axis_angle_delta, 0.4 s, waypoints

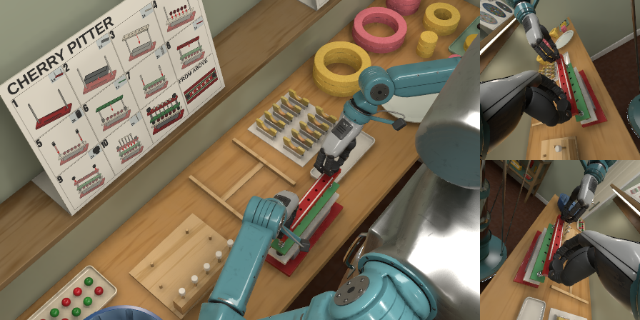R 336 -188 180, 0 -1 -100, 21 98 -1, 22, tips 15 27 124, 24 64 125, 7 65 126. L 326 15 180, 1 1 -100, -33 94 1, 22, tips 15 -27 124, 24 -65 125, 6 -64 125. Base. Camera -44 588 1383, 38 -44 -82, -76 -65 0

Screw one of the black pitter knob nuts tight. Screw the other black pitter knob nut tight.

right position: 0.0 0.0 0.0; rotation: 0.00 0.00 -1.00 46.3; gripper: 0.7; thumb: 0.1 1.4 -0.4; index: -0.1 -0.5 -0.1; middle: -0.1 -0.8 -0.3
left position: 0.0 0.0 0.1; rotation: 0.00 0.01 -1.00 50.6; gripper: 0.8; thumb: 0.0 -1.3 -0.4; index: -0.1 0.7 -0.2; middle: 0.0 0.8 -0.3
base: -0.1 0.0 0.0
